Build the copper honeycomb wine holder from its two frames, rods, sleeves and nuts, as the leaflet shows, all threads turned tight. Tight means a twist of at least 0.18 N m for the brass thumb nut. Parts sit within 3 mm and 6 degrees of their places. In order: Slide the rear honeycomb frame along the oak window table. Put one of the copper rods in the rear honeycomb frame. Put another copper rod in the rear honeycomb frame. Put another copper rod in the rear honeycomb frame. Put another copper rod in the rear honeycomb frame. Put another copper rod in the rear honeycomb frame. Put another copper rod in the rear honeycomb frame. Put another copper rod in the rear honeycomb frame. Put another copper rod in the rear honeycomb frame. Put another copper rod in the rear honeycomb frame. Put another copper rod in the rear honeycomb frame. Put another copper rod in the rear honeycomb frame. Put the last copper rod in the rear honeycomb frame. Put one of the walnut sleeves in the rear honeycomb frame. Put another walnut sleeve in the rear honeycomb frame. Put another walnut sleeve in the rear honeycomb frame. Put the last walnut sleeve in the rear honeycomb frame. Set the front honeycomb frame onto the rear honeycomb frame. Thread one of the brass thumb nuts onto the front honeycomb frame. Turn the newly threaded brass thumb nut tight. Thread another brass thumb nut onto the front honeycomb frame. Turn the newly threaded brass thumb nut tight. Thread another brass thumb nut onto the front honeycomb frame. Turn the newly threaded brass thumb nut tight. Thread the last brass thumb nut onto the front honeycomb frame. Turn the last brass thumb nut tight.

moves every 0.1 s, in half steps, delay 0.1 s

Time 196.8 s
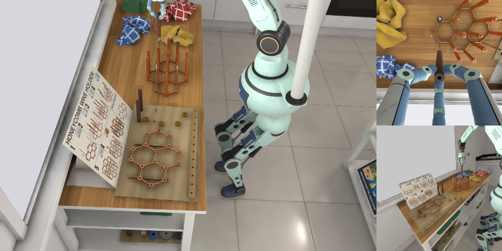C550 R470731616500600501450501413013t500486646i512508646m487507646e542641577

hold
R502502500
R502504500
R500504500500500498500
R500506500
R500508500i491493495m509495495
R500508500
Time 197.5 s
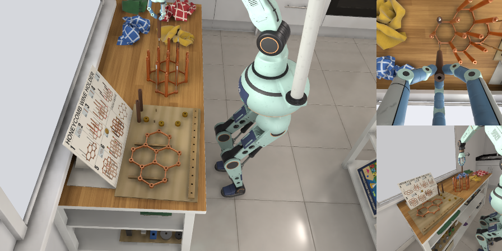C550 R470733616501600501450501413013t500486646i512507646m487507646e542641577

R500508500
R500506500
R500504500
hold
hold
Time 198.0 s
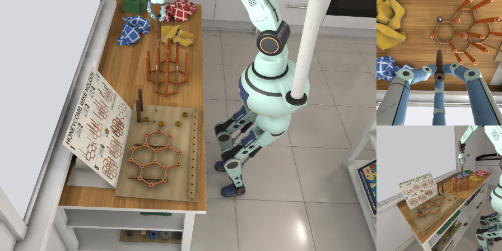C550 R470734616501600501450501413013t500486646i513507646m488507645e541641577

hold
R500514500
R500532500
R498546500
R498554500
R500562500
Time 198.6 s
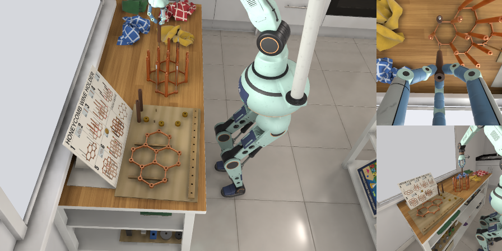C550 R470742616501600501450501413013t500486646i513507646m488507645e538644578

R498568500
R498572500
R498570500
R500564500
R500560500
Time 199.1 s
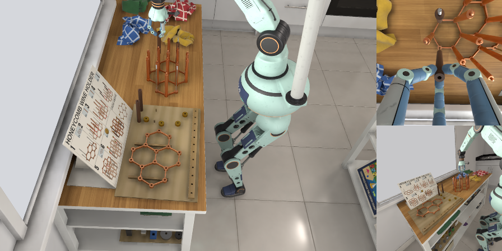C550 R469760616501600501450501413013t500486646i513507646m488507645e532650581

R500550500t500509496i490495495m508494496
R500538500
R500524500
R498514500
R498506500
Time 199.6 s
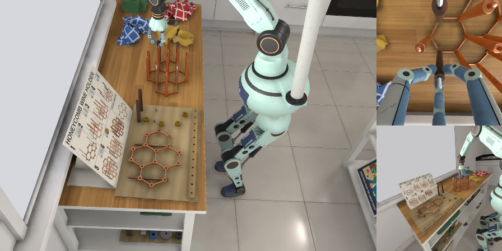C550 R469771616501600501450501413013t500487646i512508646m487507646e528655583

R500502500
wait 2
Rt500504498i495497498m504497498
R498498500t500499500i500499500m501500500
Rt500498500i502501500m498501500
R500496500t500496500i503502500m496502500
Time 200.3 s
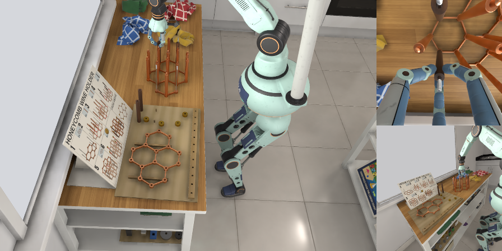C550 R469771616501600501450501413016t500484646i514508646m487507646e528655583

R500480500t500489500i509506500m490506500
R500460500t500486500i512507500m489507500
R499442492t500490500i509505500
R498432482
R493432459
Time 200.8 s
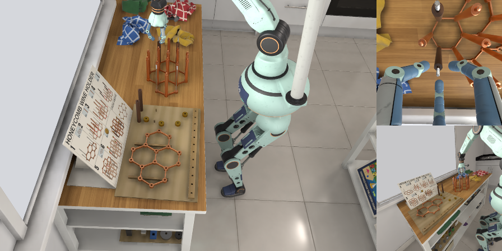C550 R469760614501600501450501413042t500471646i525514646m475514646e533649580

R490438434
R486458414
R485480406
R484498399
R484508399
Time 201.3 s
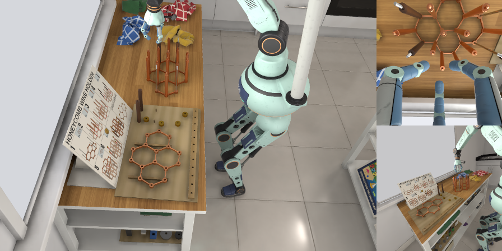C550 R465750591501600501450502413043t500471646i525515646m475515646e536644569

R484514403
R484516401
R484518403
R484518401498500502500
R484518401
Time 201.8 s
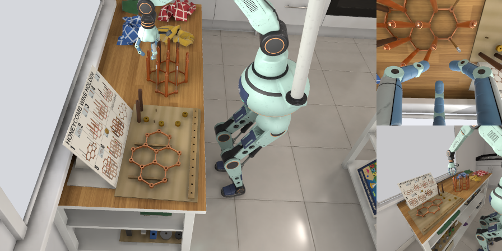C550 R460755564501600501450502413043t500471646i525515646m475515646e533645559

R484518401
R484518401
R484518403
R485518408
R487518412498500502500
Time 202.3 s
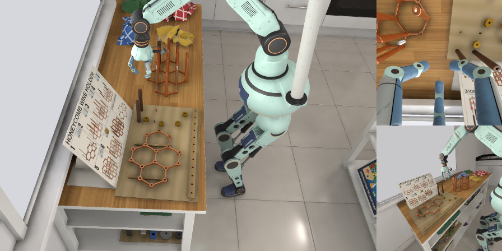C550 R456760538501600501450501413043t500471646i525515646m475515646e528651548

R489516424
R491514442
R494516465
R498516484
R499510494
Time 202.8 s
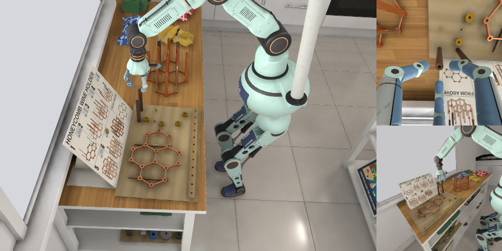C550 R453764525500600501450501413043t500471646i525515646m475515646e525655542

hold
hold
hold
R500524504t500511500i490495500m509495500
R501546506
R500540504t500512500i490494500m509494500
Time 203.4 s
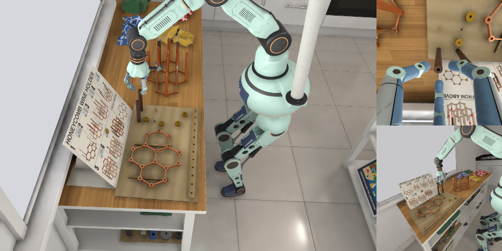C550 R453769525500600500450500413029t500479647i519512647m480512646e523658541

R500520500t500505500i496497500m505497500
R500508500t500504500i496497500m503498500
Ri497498500m504498500
Rt500502499i497498499m502499499
Rt500505498i493496497m506496497
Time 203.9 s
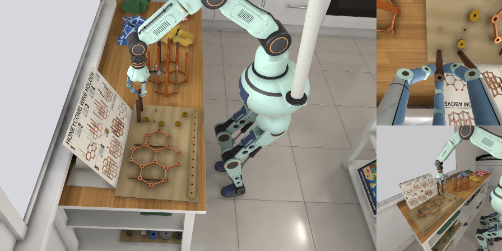C550 R453772525500600500450500413016t500485647i514508647m486508646e522659541

Rt500509496i489494494m510494495
Rt500509496m510494495
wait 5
R500498500
R500486500
R502468500
R502450500
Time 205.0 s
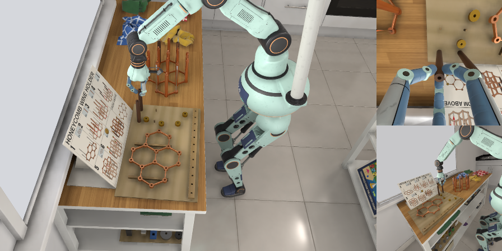C550 R453770525500600500450500413013t500486646i512507646m487507646e524657541

R504434502
R514420514
R531414528
R547418542
R558430551
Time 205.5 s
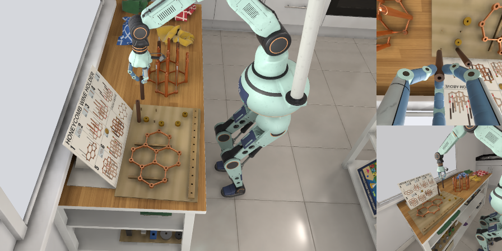C550 R458750529499600500450500413013t500486646i512507646m487507646e536644546

R568442557
R571450561
R575454564
R577458566i491493494m510495495
R573464563
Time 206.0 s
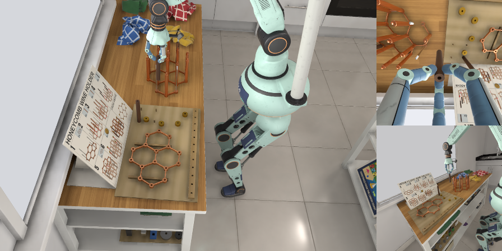C550 R477735545499600500450499413013t500486646i512507646m487507646e556630554

R567466559
R558472551
R545480540
R529494526
R515506512
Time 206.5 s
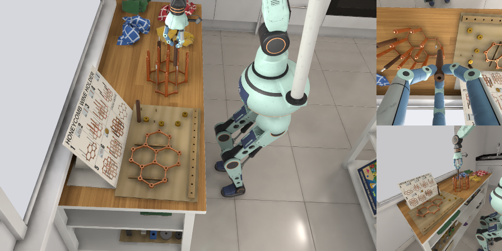C550 R493728559499600500450500413013t500486646i513507646m487508646e571625556

R505508505
hold
hold
hold
R498504500
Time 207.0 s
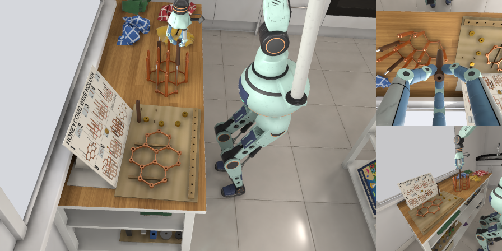C550 R494729560500600500450500413013t500486646i513507646m487508646e571625556

R496508500502500500500
R496508500
R498508500502500500500i490495495m508494495
R500508502
R500506500
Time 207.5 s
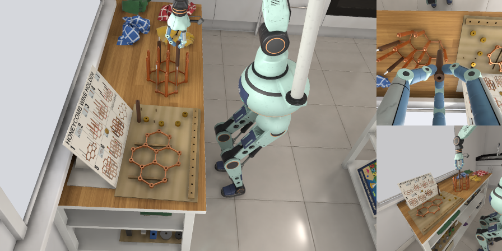C550 R494731560500600502450501413013t500486646i512507646m487507645e570626556

R500504500
hold
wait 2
R500498500
R502498500
hold
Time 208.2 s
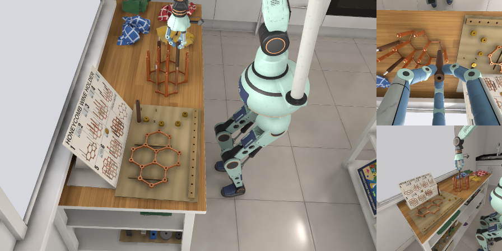C550 R494731560500600502450501413013t500486646i512507646m487507645e570626556

hold
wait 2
R500502502
R498504502
R498504500
R500506500i491494495m509495495
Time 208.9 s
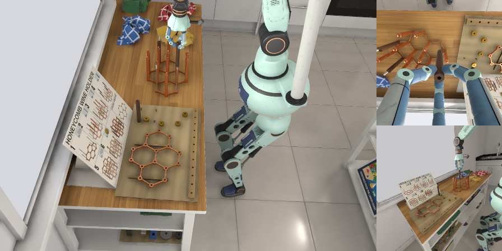C550 R494732560500600502450501413013t500486646i512507646m487507645e569626556

R502508500
R500508500
R500508500
R500506500
hold
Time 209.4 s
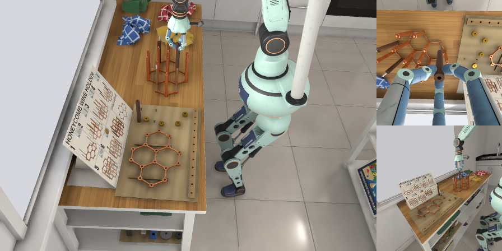C550 R494734560500600502450501413013t500486646i513507646m487507645e568626556

hold
R500514500
R500532500
R500548500
R500554500502500500500
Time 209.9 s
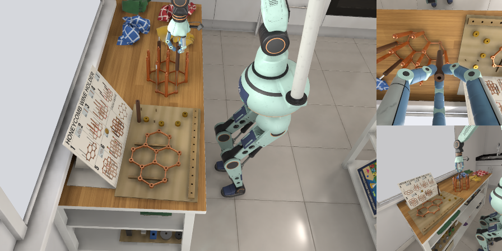C550 R494740560500600502450501413013t500486646i513507646m487507645e565627556

R498562500
R500568500
R500572500
R500570500
R500566500
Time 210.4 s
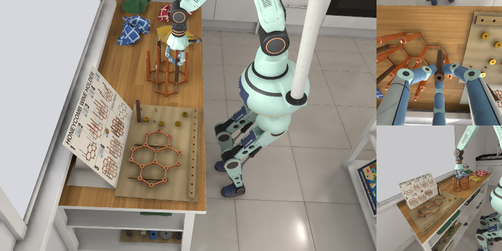C550 R494759560500600503450502413013t500486646i513507646m487507645e553632556

R500560500500500500500
R500548500
R500536500
R500526500
R500514500
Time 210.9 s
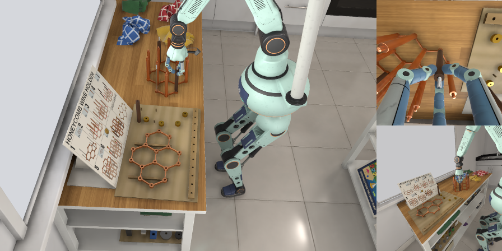C550 R494771560501600503450502413013t500486646i513507646m487507645e544637556

R500506500
R500502500
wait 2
R500500500t500504498i496497498m504497498
Rt500501500i499500500m501500500
R500498500t500498500i502501500m498501500
R500496500t500496500i503502500m496502500
R500478500t500488500i509505500m490505500
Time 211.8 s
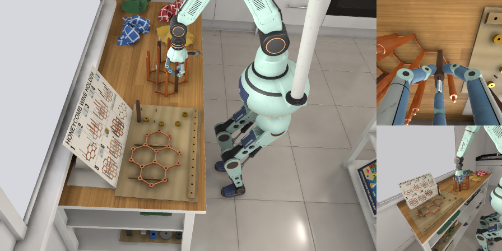C550 R494771560500600503450502413016t500485646i514508646m486508646e544637556

R498458498t500486500i512507500m488507500
R493438491i509506500m492505501
R486426482t500495500
R469432458m499501501
R449446435498500500500
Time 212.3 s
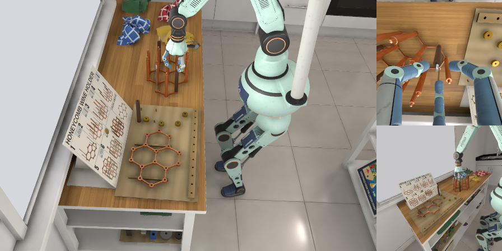C550 R491757557500600503450502413043t500470646i525515646m475514646e553632555

R438474418
R434498413i500500501
R434514413
R434520413
R434526413496500501500
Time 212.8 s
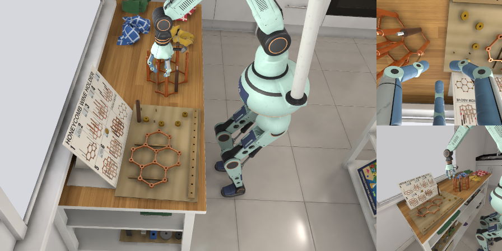C550 R474753535501600502450502413043t500470646i525515647m475515647e541640547

R436528414
R438528418
R443526424
R452524434
R462522449
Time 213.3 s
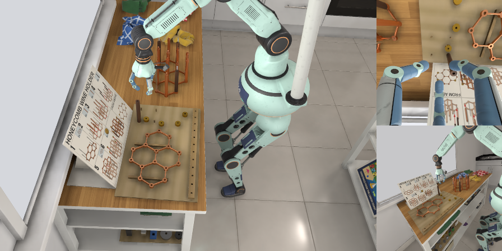C550 R457760513501600501450501413043t500470646i525515647m475515647e527655536

R476522469
R488520484
hold
R498504500
R500500500498500500500
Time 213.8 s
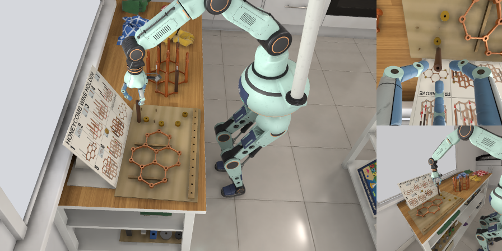C550 R453764507500600501450501413043t500470646i525515647m475515647e524660533

hold
hold
R500524504t500506500i494496500m505497500
R499546506t500512500i489493500m511494500
R498542504t500512500i489493500m511494500
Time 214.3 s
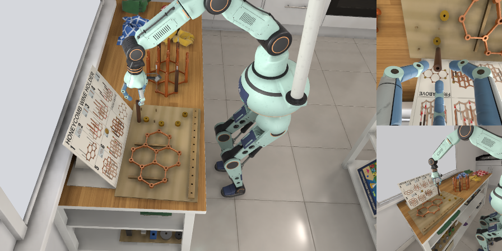C550 R453768507500600500450500413038t500473646i523513647m477514647e523662533

R500522500t500506500i498499499m505497499
R500506500t500504498i493496497m506496497
Rt500504500i496498500m503498500
Rt500502499i495497499m503498499
Rt500505498i493496497m506496497
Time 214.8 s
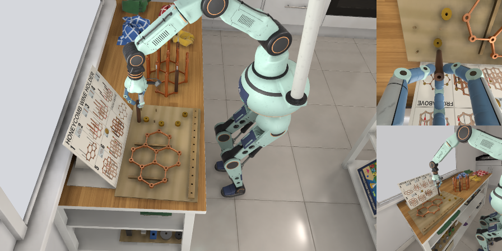C550 R452772508500600500450500413016t500484646i513508646m486508646e522663533

Rt500507496i489494493m511494494
Ri490494494m510495495
Ri491495495
Ri492495495
Rm508495495
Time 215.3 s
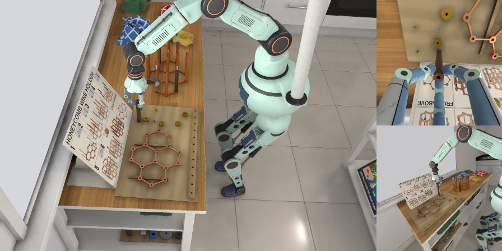C550 R452772508500600500450500413013t500485645i511507645m488507645e522663533

R500498500
R500486500
R500470500
R502450502
R503436508
R510428529
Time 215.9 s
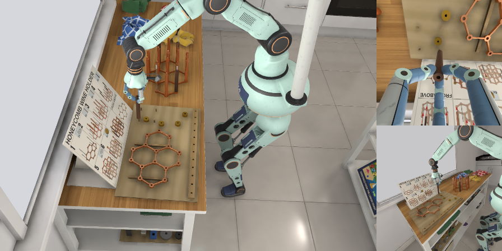C550 R453762508500600500450500413012t500485645i511507645m488507645e525658535

R517428555i493494496m508495496
R523430573
R524438582
R526444584
R528450586
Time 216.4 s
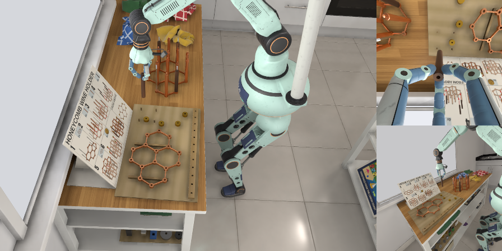C550 R459744527500600499450499413013t500485645i512507645m488507645e536644545

R528452588
R528452588
R528454586
R524458582
R522466567
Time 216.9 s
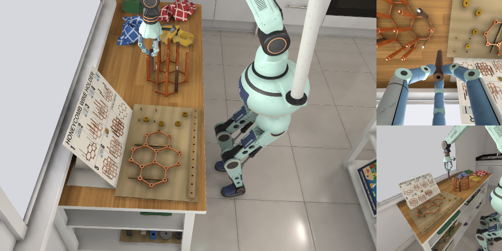C550 R467731551500600499450499413013t500485645i512507645m488507645e547635554

R517474555
R510490533
R504504517
R501506506
hold
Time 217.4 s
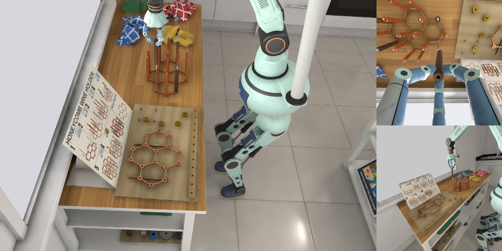C550 R470729559500600500450500413013t500485645i512507645m488507645e550634557

hold
hold
R498504500502500500500
R498508500504500499500t500507497i493494496m507494496
R498510500504500499500
R498508502504498499500
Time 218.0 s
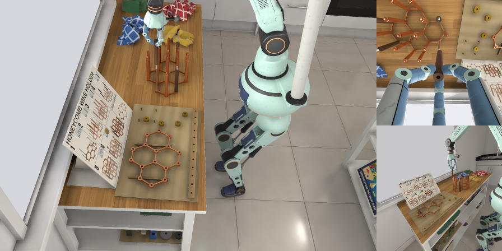C550 R469730559501600502450502413013t500485645i512506645m488507645e549634556

R498508502
R498506500
hold
hold
R502500500
R504498500
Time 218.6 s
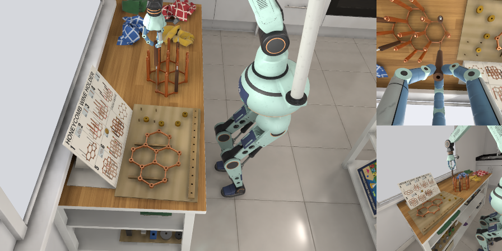C550 R469732559501600503451503413013t500484645i512506645m488506645e548635556

hold
hold
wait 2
R500502498
hold
R500504500
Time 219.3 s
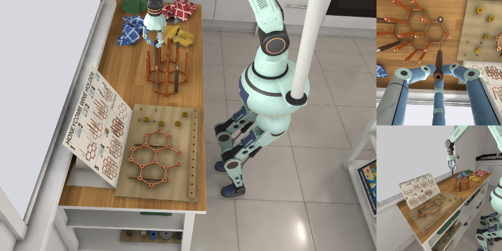C550 R469732559501600503451503413013t500484645i512506645m488506645e549634556

R500506500
R500508500
R500508500
R500508500
R500506500
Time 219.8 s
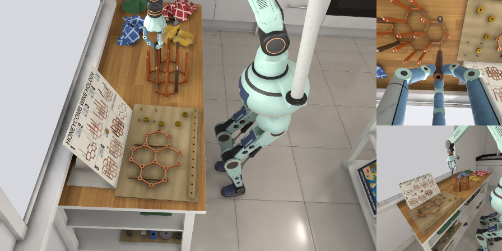C550 R469733559501600503451503413013t500484645i512506645m488506645e548635556

R500504500
hold
hold
hold
R500514500
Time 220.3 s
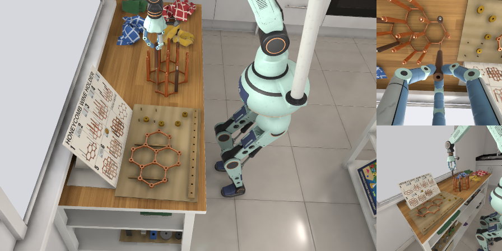C550 R469734559501600503451503413013t500484645i512506645m488506645e548635556

R500532500502500500500
R498548500502500498500
R498556500
R500562500
R500568500t500508496i494494496m507495496
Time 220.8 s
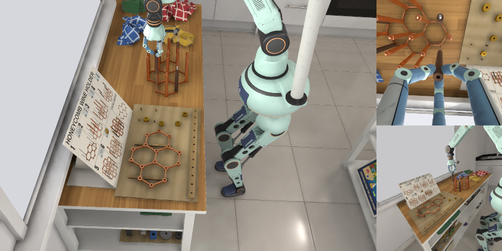C550 R469747559502600504451505413013t500484645i512506645m488506645e542639556

R500570500
R500570500
R500566500
R500558500
R500548500
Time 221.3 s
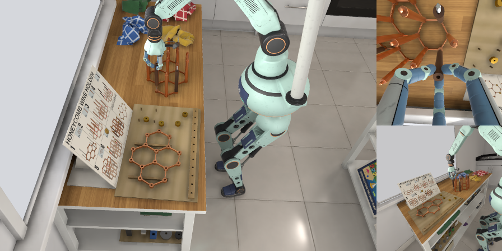C550 R469765559502600504451505413013t500485645i512506645m488506645e533645556

R500538500
R500526500
R500514500
R500506500
hold
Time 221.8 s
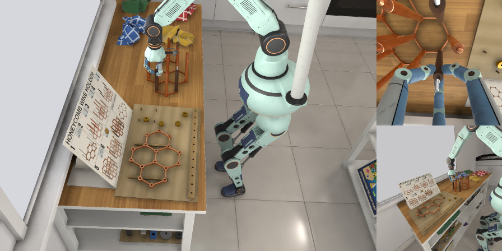C550 R469772559502600504451505413013t500485645i512506645m488506645e530648556

R500502500
hold
Rt500506497i495496497m505496497
Rt500502499i498499499m502499499
R500500500t500499500i501501500m499501500
Rt500497500i503502500m497502500
R500496500t500495500i504502500m496502500
R500480498t500482501i517510501m484509501
R500460496t500472501i525515501m475515501
R504446482t500464501i532519501m467519501
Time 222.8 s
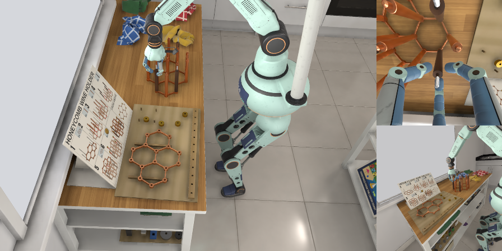C550 R469767559502600504451505413046t500467647i526515646m474515646e533646556

R509444463t500468500i531518500m469518501
R512460435500502500500
R515480411
R518500401
R518514401498500500500t500499500
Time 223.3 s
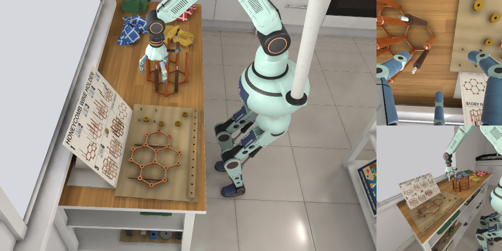C550 R473759540502600505450505413114t500435647i557532647m444532647e539642548

R518522403496502500500t500499500
R518526403
R518528401
R518528403498502502500
R518528403
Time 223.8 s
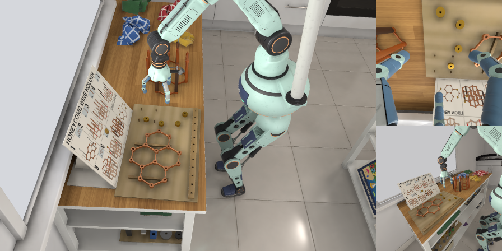C550 R477766514502600503449504414115t500434647i557533646m444532647e537646537

R518528403
R518528403496500501500
R518528403
R518528403
R518528403498502500500
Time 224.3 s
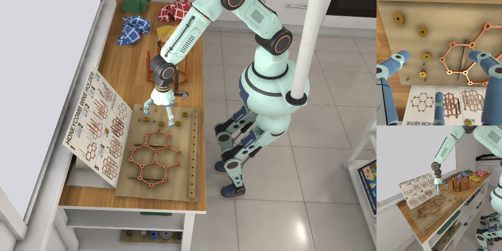C550 R482773487501600502448502414115t500434647i557533646m444532647e535653523

R518528403
R518528403496502501500
R517530409
R516530415
R512528431
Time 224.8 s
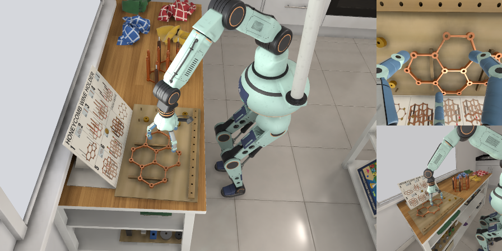C550 R486781462500600501447501415115t500434647i557533646m444532647e534664509

R510528449
R505526472
R501524492
R500514500
hold
